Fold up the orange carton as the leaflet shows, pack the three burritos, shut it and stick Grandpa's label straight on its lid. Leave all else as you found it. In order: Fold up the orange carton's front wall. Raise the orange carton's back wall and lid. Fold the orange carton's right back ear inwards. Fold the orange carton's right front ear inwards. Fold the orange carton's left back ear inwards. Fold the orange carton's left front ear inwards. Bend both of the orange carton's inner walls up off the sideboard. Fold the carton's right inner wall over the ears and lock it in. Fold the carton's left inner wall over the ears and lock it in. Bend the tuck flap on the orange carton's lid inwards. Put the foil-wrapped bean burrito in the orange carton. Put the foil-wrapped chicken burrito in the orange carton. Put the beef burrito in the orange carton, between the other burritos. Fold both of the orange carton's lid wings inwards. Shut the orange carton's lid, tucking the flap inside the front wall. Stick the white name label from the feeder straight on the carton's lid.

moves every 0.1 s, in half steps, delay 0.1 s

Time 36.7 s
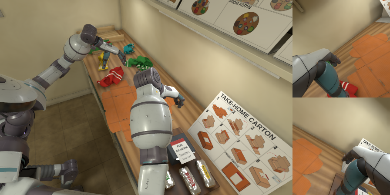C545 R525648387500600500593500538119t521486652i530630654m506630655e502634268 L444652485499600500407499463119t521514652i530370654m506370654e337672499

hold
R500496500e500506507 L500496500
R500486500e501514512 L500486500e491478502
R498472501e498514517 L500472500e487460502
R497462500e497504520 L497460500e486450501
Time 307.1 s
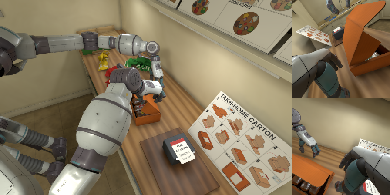C545 R504635390495598521594498533046t521525653i530592655m506591654e443617265 L517679460494600498459500591076t521490653i530394655m506394654e404623511

R482484571474508496500 L529514392500506500500e548506436
R482490575480506496500i500499500 L521512393e537506445
R479500577484504497500 L510518403502504498500
R479502579490504497500 L492516425
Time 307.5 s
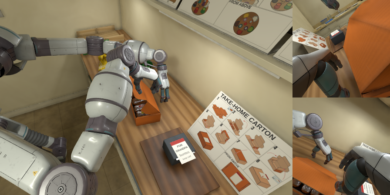C545 R500632403499600504596500528045t521525653i530591654m506591654e454612284 L524682438493600498464499593076t521490653i530394655m506394654e415624497

R479506583 L470516455500502498500
R482506569 L467514483
R489504537 L480506496
L494500499498500500500
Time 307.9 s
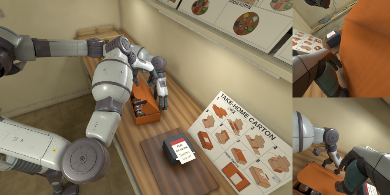C545 R496633419499600500597501526045t521525653i530590655m506591654e459611301 L520685427493600499465499594076t521490653i530394655m506394654e415627496

L500500498
hold
hold
hold
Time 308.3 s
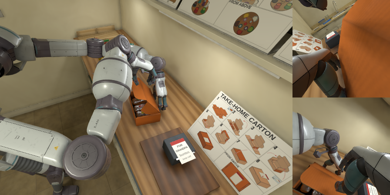C545 R496633419500600500597500526045t521525653i530590655m506591654e460612301 L519685427494600498465499594076t521490653i530394655m506394654e414627496

R498500504 L500500504
L500500504
hold
hold
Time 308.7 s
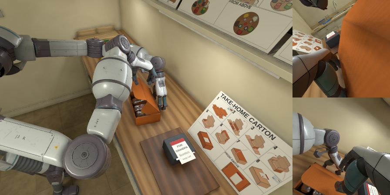C545 R495633420500600500597500526045t521525653i530590655m506591654e460612302 L519685428494600498465500594076t521490653i530394655m506394654e414627497

hold
R490522497e499502494
R480542494
R471550491
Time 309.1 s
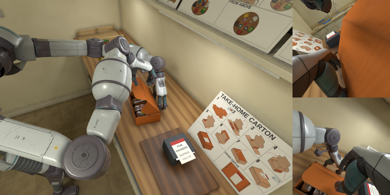C545 R494636420500600500597500526045t521525653i530590655m506591654e459612301 L519685428494600498465500594076t521490653i530394655m506394654e414627497

R465544491500500498500
R463542491501500492500t500500501
R467540491504500482500
R471536491508500473500
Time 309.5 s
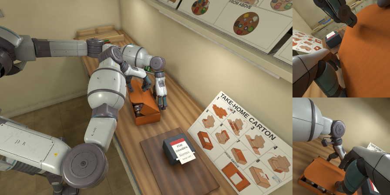C545 R487645418504600501596496526045t521525653i530590655m506591654e458617297 L519685428494600498465500594076t521490653i530394655m506394654e414627497

R473534492509500467500t500501500
R477532492509500465500e484528473
R480532494509500463500e484528477
R490532499511500463500t500501500e484534481
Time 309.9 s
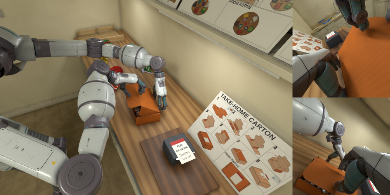C545 R483652416527596507593472525045t521525654i530590655m506591654e455624292 L519685428494600498465500594076t521490653i530394655m506394654e414627497

R498532500509500465500e485538485
R512532503506500472500e489530491
R522528506504500482500t501502500
R520520506503500490500
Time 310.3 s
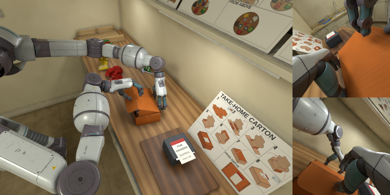C545 R484657417547587513584451523046t521524654i530590655m506591654e452630289 L519685428494600498465500594076t521490653i530394655m506394654e414627497

R512510503t501503499
Lt501500500
Rt501503499
Rt500502500
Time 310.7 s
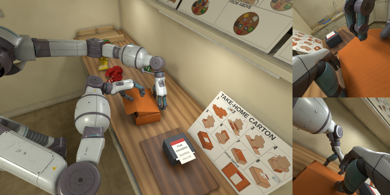C545 R485659417549586513583449523045t522525653i530590655m506591654e451632288 L519685428494600498465500594076t521490653i530394655m506394654e414627497

R504500500500500500500t500502500
R494470497497500512500
R482434494492500525500t500501500e519450510
R460424493491500533500e521442514
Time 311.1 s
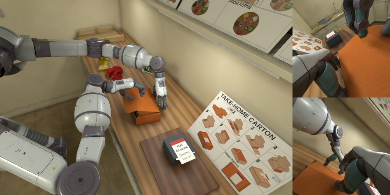C545 R484655417544589512586454523043t522527653i530590655m506591654e451631288 L519685428493600498465499594076t521490653i530394655m506394654e414627497

R439442489489500535500t499498500e519452516
R425462484489500535500
R419476481489500537500
R423502483489500537500
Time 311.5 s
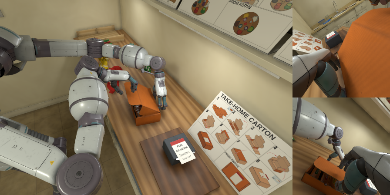C545 R470644414521597506594478526044t521526653i530590655m506591654e455621291 L519685428493600498465500594076t521490653i530394655m506394654e414627497

R435526484489500537500e501508512
R459530490492500527500e499508506
hold
R496504500
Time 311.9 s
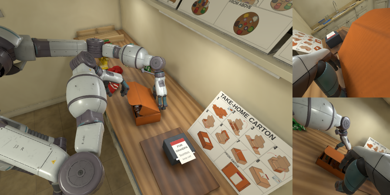C545 R458648411501600500596499527045t521526653i530590655m506591654e455622293 L519685428494600498465500594076t521490653i530394655m506394654e414627497

hold
hold
R508506501497500512500
R516514503494500524500e504488504
R518524504e504474496
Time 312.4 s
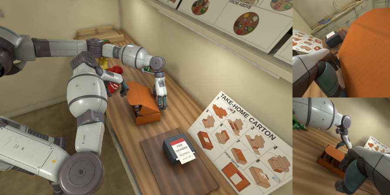C545 R458649411497600499596503527045t521526653i530590655m506591654e455622294 L519685428494600498465500594076t521490653i530394655m506394654e414627497

R514534503500500500500e501484490
R508542501503500484500e493508485
R504544500506500478500e489524485
R506544503508500477500e489528485
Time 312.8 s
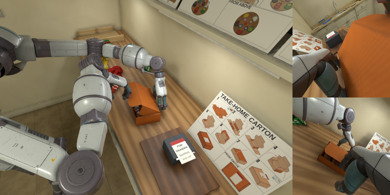C545 R461655411494600498596506526044t521526653i530590655m506589654e456620292 L519685428493600498465500594076t521490653i530394655m506394654e414628497

R510548503508500477500e489530487
R516546503506500476500m500504501
R520540506506500478500
R524538506506500480500m500505502
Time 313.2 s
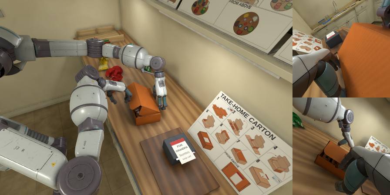C545 R464664412511599503596488526043t521526653i530590655m506588654e453626290 L519685428493600498465500594076t521490653i530394655m506394654e414627497

R528536506506500482500m500505502e487536493
R531532509506500482500m500505502e487536493
R531530509505500484500m500505501
R522520506503498488500
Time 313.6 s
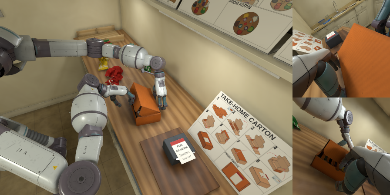C545 R469671414524597506593475525044t521526653i530590655m506590655e451632289 L519685428493600498465500594076t521490653i530394655m506394654e414627497

Rm500504500 Li499500500
R504502500 Lt501500501
hold
R502500500
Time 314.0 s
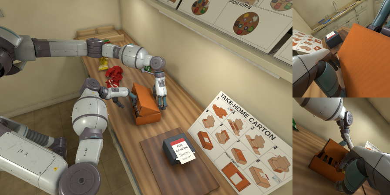C545 R472673414530595507592469526045t521526653i530590655m506591655e450634289 L519685428493600498465500594076t521491653i529394654m506394654e414627497

R478486494499500506500 Li501500500
R449466486499500510500 Lt501499500
R437438483497500514500e510472503
R447416485495500516500e519456512
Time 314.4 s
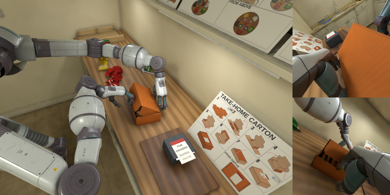C545 R465669412526596507593473526046t521526653i530590655m506593655e450634288 L519685428493600498466500594076t521490654i530394655m506394654e414627497

R478402496495500512500m500499500e523446516 Li500502500m500501500
R514402505497500508500m500497500e521448518 Lt501493500i500506500m500503500
R553416515500500502500e517450513 Lt501488499i500509500m500505499
R583442521500500498500e513460507 L500502500t501490499i500506500m500503499
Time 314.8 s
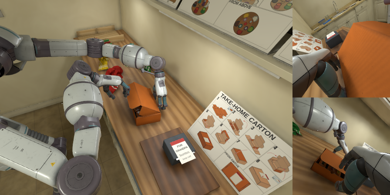C545 R463649412519598506594480526045t521525653i530590655m506592655e454624290 L519685428493600498465500594071t521487654i530397655m506395654e414627497

R600472523501500494500e506478504 Lt500496499i500501500
R606492523503500492500e502492504 Lt500503500i500497500m500498500
R575502516 Lt500505500i500496500m500498501
R532502507 Lt500505500i500496500m500498501
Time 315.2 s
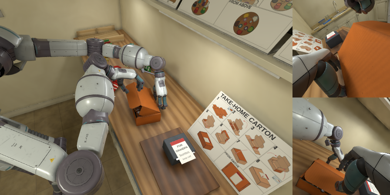C545 R483644417523597506594477526045t521525653i530590655m506591655e456618292 L519685428493600498465500594063t521482653i530400655m506397654e414627497

Lt500504500i500497500
Li500501500m500502500
Lt500505500i500498500m500499500
Lt500505500i500497500m500498500
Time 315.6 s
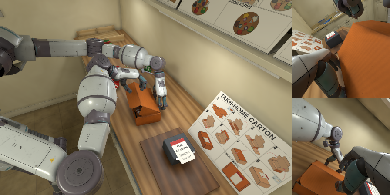C545 R485644417523597506593476526045t521525653i530590655m506591655e456619292 L519685428494600498465500594069t521486653i530397655m506396654e414627497

Lt501505500i500496500
R500502498 Lt501504500i500498500
hold
hold
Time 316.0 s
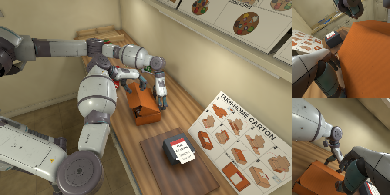C545 R485644417523597507593476526045t521525653i530590655m506591655e456619292 L519685428493600498465500594077t521491653i530394655m506394654e414627497

hold
R498520500500500498500 Lt501501501
R494540499500500496500
R492550497501500494500 Lt501500501
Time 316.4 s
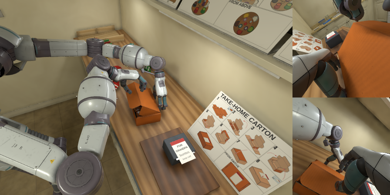C545 R485647417524597507593475526045t521525653i530590655m506591655e455620292 L519685428494600498465500594078t521492653i530394655m506394654e414627497

R496544498503500492500 Lt501499500
R506538503503500490500e493520491 Lt501498500
R516532505503500492500e496512496
R524528506500500502500 Lt501498500
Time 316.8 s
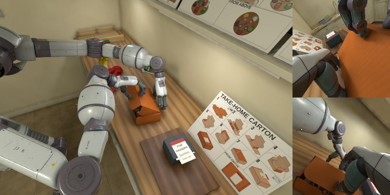C545 R485655417530595508592469526045t521525653i530590655m506591655e454625290 L519685428494600498465500594078t521492654i530394655m506394654e414627497

R526528506497500510500
R520516504497500510500t501501501
R508508503500500504500
Lt501498499
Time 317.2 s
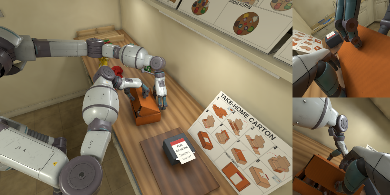C545 R489660418525597506593475526047t521524653i530590655m506591655e454626291 L519685428493600498466500594077t521491654i530394655m506394654e414627497

hold
R502502500500500500500t501503500
R508502503497500508500 Lt501500500
R512506503497500512500t501503499m500500499
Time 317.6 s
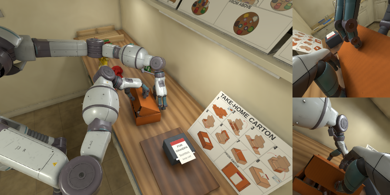C545 R489660418524597506593475526046t521524654i530590655m506591655e454626291 L519685428494600498466500594075t521489653i530394655m506394654e414627497

R510522503500500498500
R502538500506500482500t501504499
R488546495509500471500e482538480 Lt501501501
R480540494509500467500t501505500e480538480
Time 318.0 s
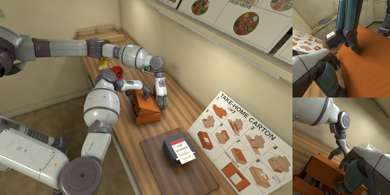C545 R490664418528596508592471526047t521524653i530590655m506591654e453629291 L519685428493600498465500594075t521489653i530394655m506394654e414628497

R484526497506500476500e487528487
R494512499503500490500e495514494
Rt500505499m500498500e498502498
hold
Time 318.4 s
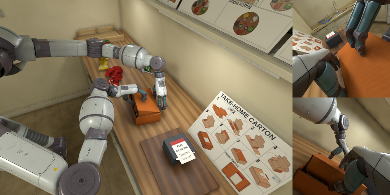C545 R488668417540591511588459525047t521524653i530591655m506592654e450634289 L519685428493600498466500594076t521491654i530394655m506394654e414628497

R500502500t500503499i499501499m500500501
R494500497497500512500t501502499i499502499m500501500
R488498497494500528500
R486498497491500535500t501500500i500503500m500501500e513476509 Lt501500499
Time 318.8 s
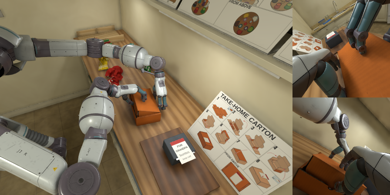C545 R487668417535593510590463525051t521523653i529593654m506595655e450633289 L519685428493600498466500594076t521490654i530394655m506394654e414627496

R484502497491500535500t500498500i500503500m500499499e513476511
R484506495489500535500t500495501m500499499
R486510495491500533500
R486518497494500526500
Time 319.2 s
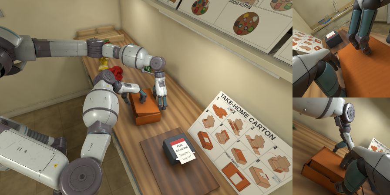C545 R483669416511599503596488527055t522522653i529596654m506598655e453629291 L519685428493600498465499594076t522490653i530394655m506394654e414627497

R486524497494500518500m500497499
R488524497497500510500t500499500 Lt501500501
R492522497m500497500
R496514500500500502500i501498501m500500501
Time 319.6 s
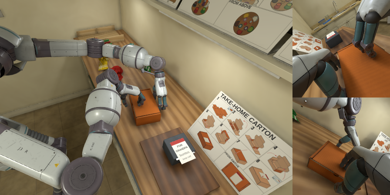C545 R480674415501600500596499527056t522520653i529598654m506596654e453630292 L519685428493600498465499594076t522490653i530394655m506394654e414627497

hold
R500506500i501497501
hold
R500500498t500502500m500498500 L502496500t500499500i500502500m500502500
R505468484t500505500i500495500m500494500e503476488 L514474503t500496500i500505500m500505500
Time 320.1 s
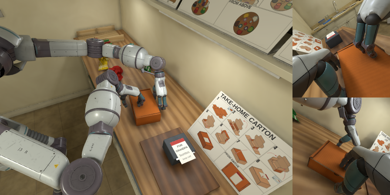C545 R479674415501600501596499527056t522520653i530597655m506596655e452631292 L519685428493600498466500594077t522491654i530394655m506394654e414627497

R515434467500498500500t500509500i500491500m500491500e501458470 L523446508t500492500i500509500m500509500e517464491
R533426447503488492500t500511500i500490500m500489500e486454435 L513416511t500490500i500511500m500510500e510452503
R544450431505476486500t500511500m500495500e466468405 L491412517t500489500i500511500m500511500e494456524
R553468422507470485500t500503500i500493500m500494500e451476387 L461434539502504498500t500490500i500511500m500511500e469474554
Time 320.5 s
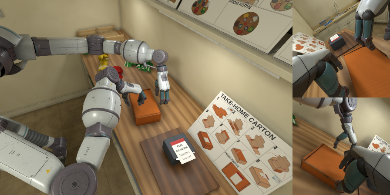C545 R484663407504600501594496532037t522529653i530588655m506585655e452625285 L522673430494600498465500594058t522482654i530404655m506404654e416622496

R557476421509468483500t500503500i500495500e441480387 L439462559500506496500t500491500i500511500m500511500e447490576
R563480421509468483500t500502499i500496499m500498499e435480388 L429484576501508494500t500491500i500511500m500511500e433500585
R563480421511468483500t500510498i500492498m500496499e433480396 L427490580501508494500t500490500i500505500m500505500e427502580
R561484417513470483500t499502500i500499500m500499500e430480404 L425494578500508496500t500499500i500501500m500501500e425502574
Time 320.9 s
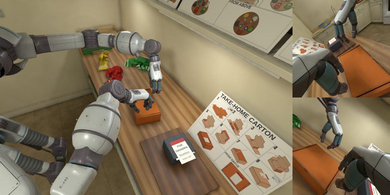C545 R496657392515598509583483552027t522534653i530581655m506582654e441620262 L510665442498600499469500595034t522471654i530417655m506417655e406618510

R561488415515470485500t500504499i500497499m500498500 L430494570500506496500t500492498i500507499m500504499
R563490415515468485500t500496501i500503501m500501501 L454496544t499499500i500502500m500502500
R563494417515468485500m500501500 L483502517500502502500t500498500i500501500m500501500
R559496425515472487500 L500504500t500491498i500504499m500502499
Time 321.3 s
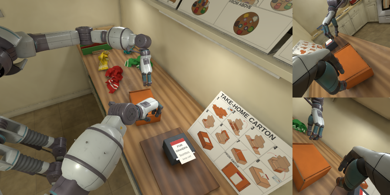C545 R509654375522595522567469567022t522537653i530579654m506580655e427616245 L498663454501600500472501596025t522466653i530421654m506420654e392618523

R554500432515476491500 Lt500499500i500499500m499500500
R547500440513478491500 Lt500497500i500502500m500501500
R545500444513478493500e483518489 Lt500503501i500497501m500499501
R543500445513478493500e488542499
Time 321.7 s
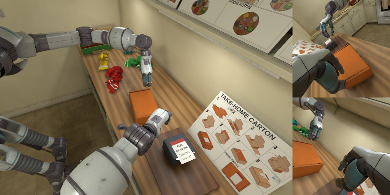C545 R520654362524591535552458574026t522535653i530581655m506581654e420613238 L498664454500600500473500596021t521463653i530422654m506420654e393618523

R545504444513478493500e492554505
R552506436515476493500 Lt500501500
R556510429517472493500
R561510425519470494500
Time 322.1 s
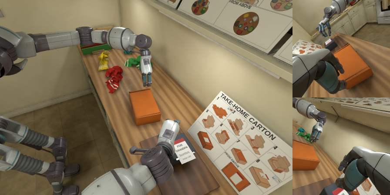C545 R530654350522585547537448577026t522535653i530581655m506581654e418623239 L498664454500600500473500596024t522464653i530420655m506420655e393619523

R565512423519470494500
R563514425518470496500
R560518429516472497500
R551516442514476497500
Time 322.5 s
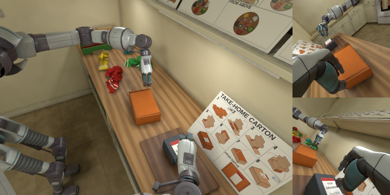C545 R543655334514577563518436574026t522535653i530581655m506581654e425634249 L498664454500600500473500596024t522464653i530420655m506420655e393619523

R540512457510480499500
R531510465506484501500
R529510466506484501500
R522508472504486500500
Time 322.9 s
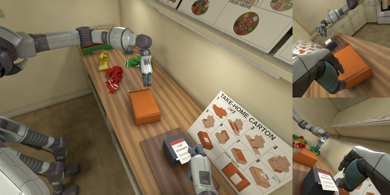C545 R551658324507570571507429570026t522535653i530581655m506581654e438636266 L498664454500600500473500596024t522464653i530420655m506420655e393619523

R513504489500492500500
hold
hold
hold
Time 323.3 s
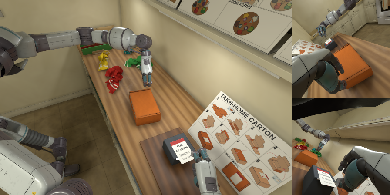C545 R553658322504569572503427569026t522535653i530581655m506581654e446632276 L499664454500600500473500596024t522464653i530420655m506420655e393619523

hold
hold
L502502500
hold
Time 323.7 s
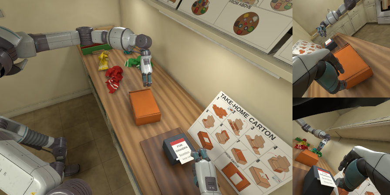C545 R553658322504569572503428569026t522535653i530581655m506581654e446631276 L498664454500600500473500596024t522464653i530420655m506420655e393619523

hold
hold
R500528502508500501500
R499554506514500499500
R499572508518500500500
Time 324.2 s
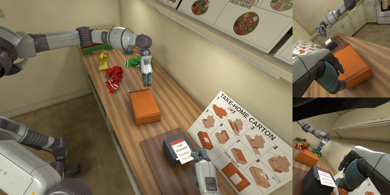C545 R553659322504568573503427568026t522535653i530581655m506581654e446632277 L498664454500600500473500596024t522464653i530420655m506420655e393619523

R497566512516500499500
R492550527512500501500
R487530537
R483514537
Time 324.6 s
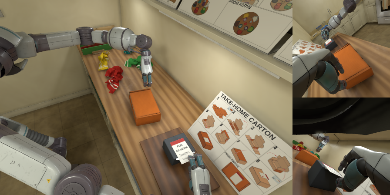C545 R552672325504559581503419559026t522535653i530581655m506581654e450636288 L499664454500600500473500596024t522464653i530420655m506420655e393619523

R484504529500500498500
R491500515
R497500508
hold
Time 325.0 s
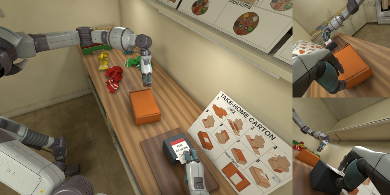C545 R549674331504559581503419559026t522535653i530581655m506581654e443644282 L498664453500600500473500596024t522464653i530420655m506420655e393619523

Rt500502500i500497500m500499500
R500500498t500505500i500494500m500495500
Rt500505500i500494500
Rt500505500i500494500m500495500
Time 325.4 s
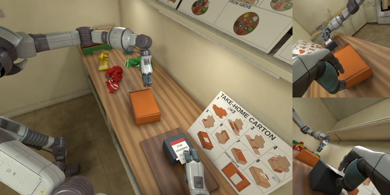C545 R549674332504559581503419559022t522536653i530578655m506580654e443644282 L499664454500600500473500596024t522464653i530420655m506420655e393619523

Rt500504500i500494500m500495500
Rt500504500i500493500m500495500
Rt499504500i500495499m500495500
Rt499504500i500499499m500495500
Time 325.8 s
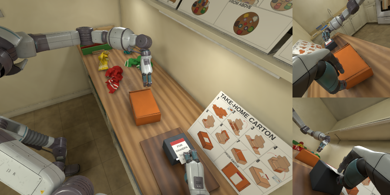C545 R549674331504559581503419559010t522542653i530572656m506573654e443644282 L499664454500600500473500596024t522464653i530420655m506420655e393619523

Rt499500500m500498500
Rt501505498i500494498m500499499
Rt501510497i499490498m500497498
hold
